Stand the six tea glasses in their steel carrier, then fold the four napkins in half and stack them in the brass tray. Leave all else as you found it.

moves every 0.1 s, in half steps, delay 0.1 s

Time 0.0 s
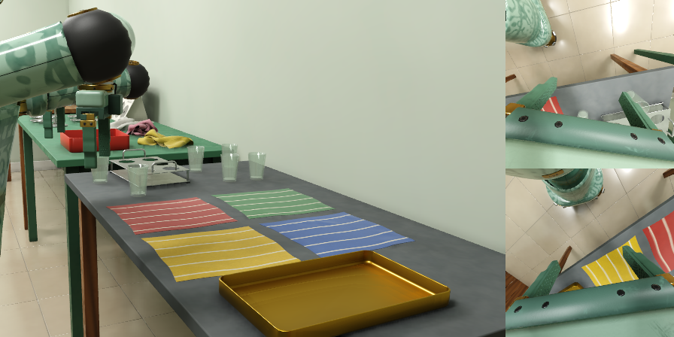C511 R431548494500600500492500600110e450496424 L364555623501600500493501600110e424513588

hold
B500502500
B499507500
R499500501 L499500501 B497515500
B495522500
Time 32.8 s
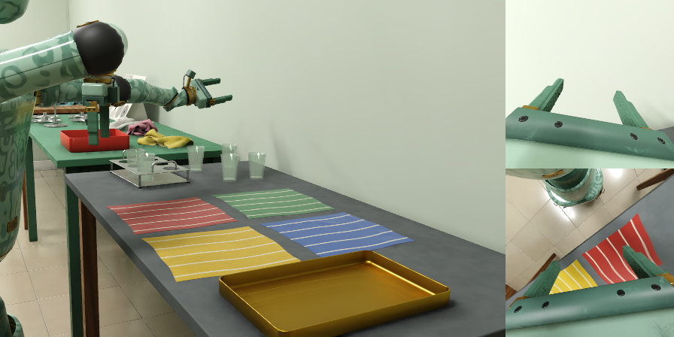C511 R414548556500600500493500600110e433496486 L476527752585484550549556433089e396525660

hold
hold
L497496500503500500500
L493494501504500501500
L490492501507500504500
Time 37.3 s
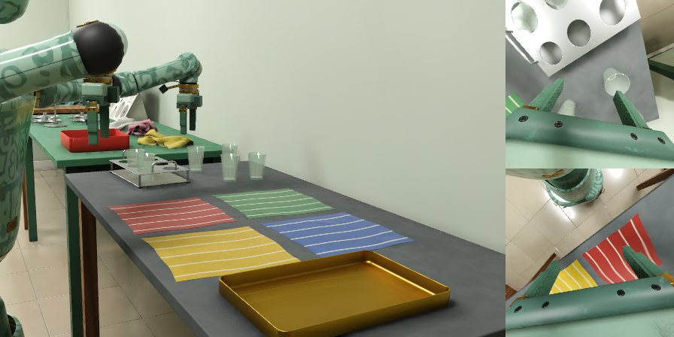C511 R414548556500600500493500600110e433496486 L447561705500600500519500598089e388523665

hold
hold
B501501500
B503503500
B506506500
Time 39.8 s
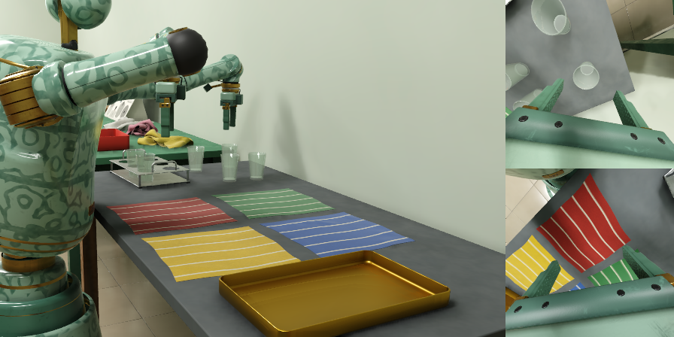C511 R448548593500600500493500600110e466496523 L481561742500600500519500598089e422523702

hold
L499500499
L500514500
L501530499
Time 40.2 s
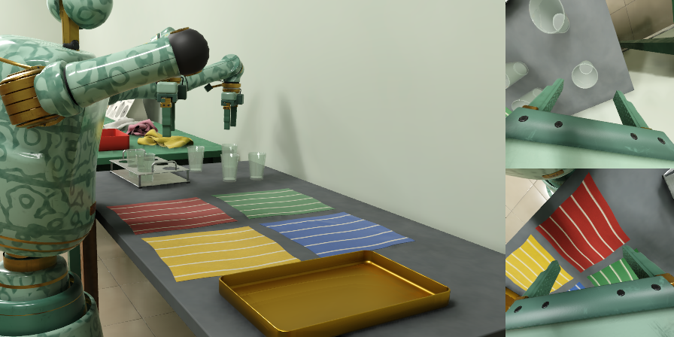C511 R448548593500600500493500600110e467496523 L481561742500600500519500598089e423523703

L501538499
L500542497
L500536497
L501526499
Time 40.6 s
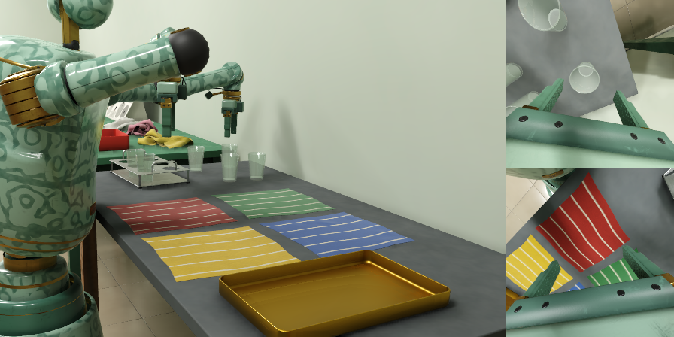C511 R448548593500600500493500600110e467496523 L482569742500600500519500598089e422527703

L500512500
hold
hold
hold
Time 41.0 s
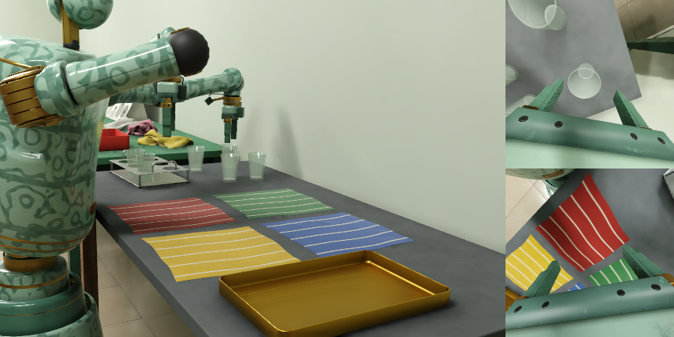C511 R448548593500600500493500600110e467496523 L482573742500600500519500598089e421528703

L500510497
L500524494
L500540492
L501548490
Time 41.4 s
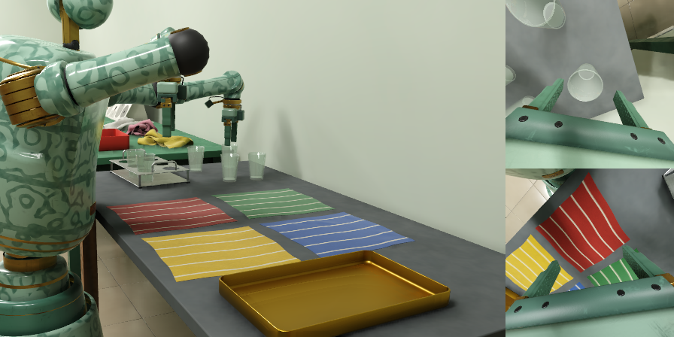C511 R448548593500600500493500600110e467496523 L482577741500600500519500598089e421529703

L501546490
L501540493
L500530494
L500520494
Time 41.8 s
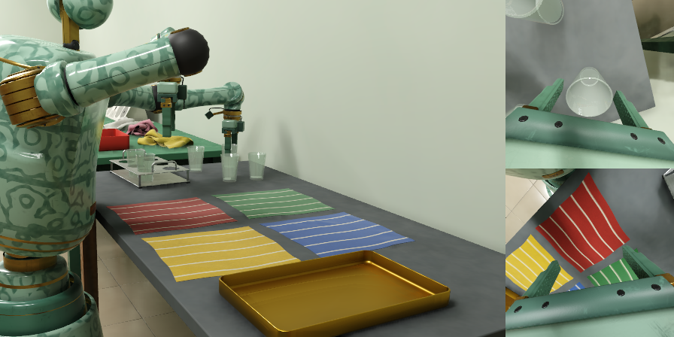C511 R448548593500600500493500600110e467496523 L482587739500600500519500598089e420534703

L500510497
hold
hold
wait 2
L499498499500500500497
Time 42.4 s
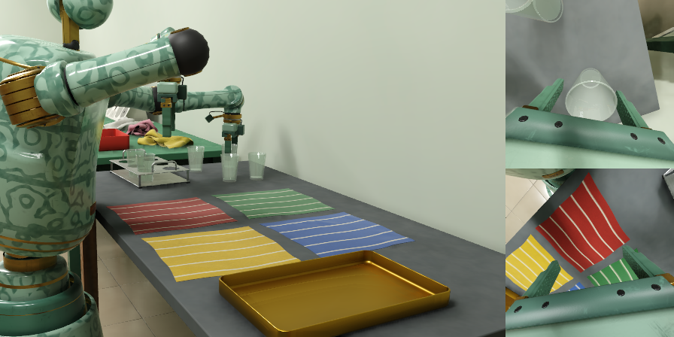C511 R448548593500600500493500600110e467496523 L482589739500600500519500598089e419535703

hold
L497498500500500500497
hold
L500498500500500500497
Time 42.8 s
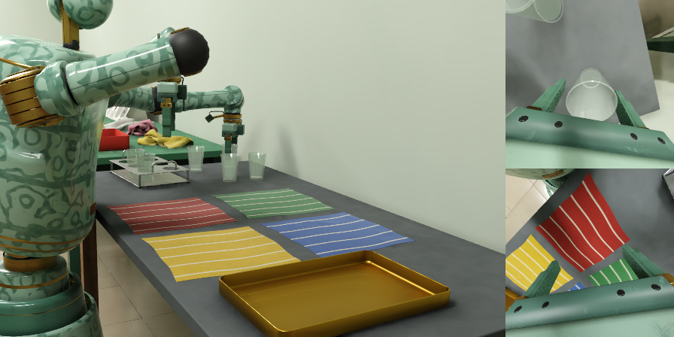C511 R448548593500600500493500600110e467496523 L482589739500600500519500598083e419535703

hold
L500498500501500499497
hold
L497498500500500500497
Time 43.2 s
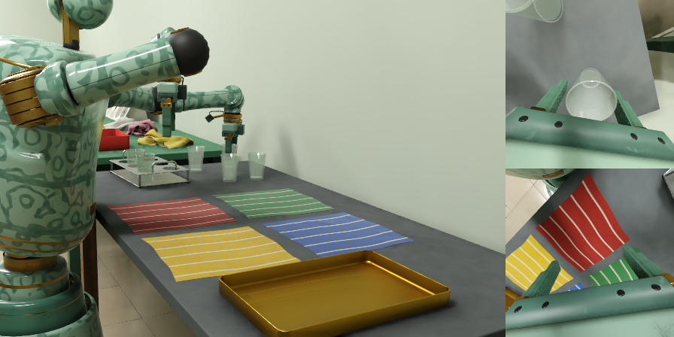C511 R448548593500600500493500600110e467496523 L483589739500600500519500598077e419535703

L499500499
L499500499500500500497
hold
L500498500500500500497
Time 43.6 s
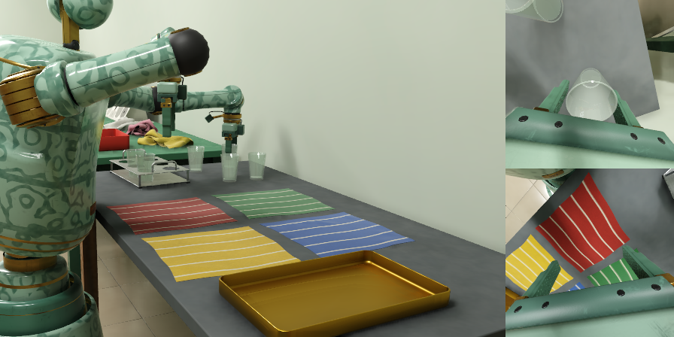C511 R448548593500600500493500600110e467496523 L482589739500600500519500598071e419535703

L500498500
L499498499500500500497
hold
L500498500500500500497
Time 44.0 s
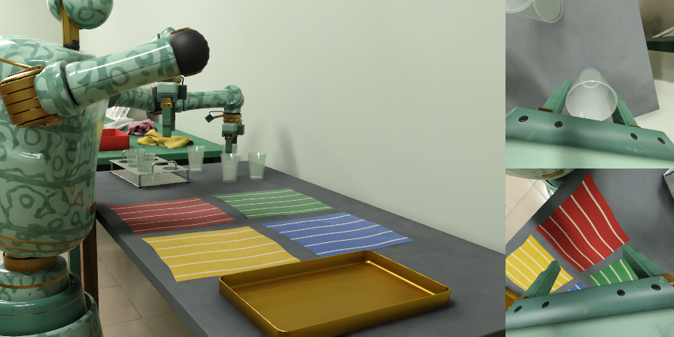C511 R448548593500600500493500600110e467496523 L482589739500600500519500598065e419535703

L500500500
L499500499500500500497
hold
L500498500500500500497
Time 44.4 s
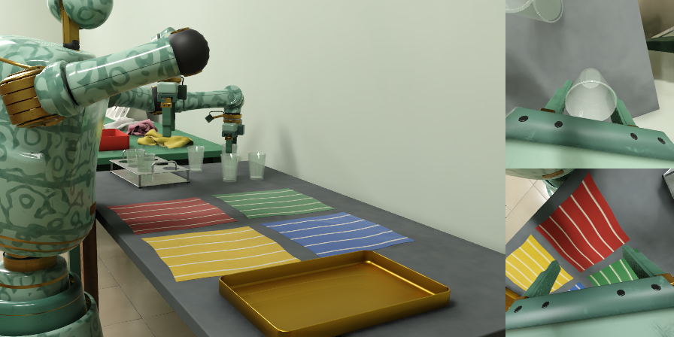C511 R448548593500600500493500600110e467496523 L482589739500600500519500598060e419535703

L500498500
hold
hold
L499478499
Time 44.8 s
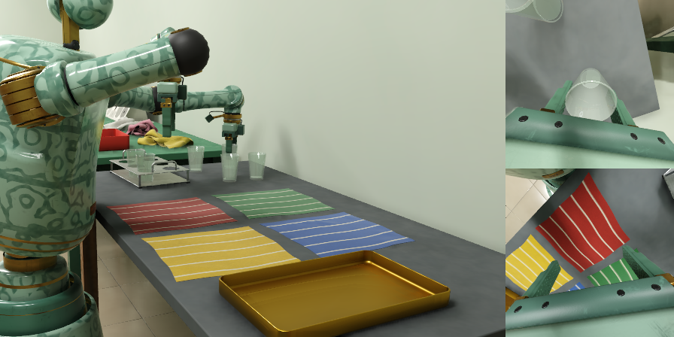C511 R448548593500600500493500600110e467496523 L482589739500600500519500598060e419535703

L499456499
L499432501
L499416499
L499406499
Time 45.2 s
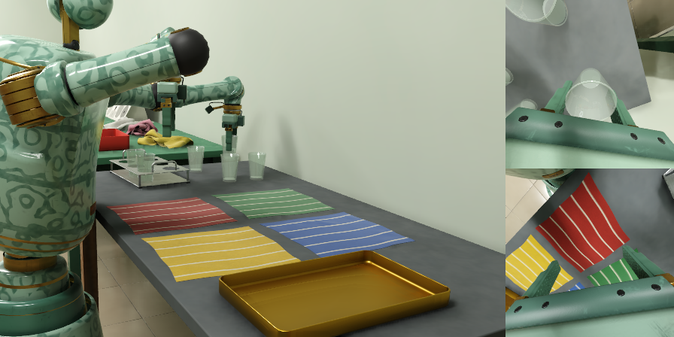C511 R448548593500600500493500600110e467496523 L482578739500600500519500598060e419532703

L497408497
L477420492
L456438485
L431464479
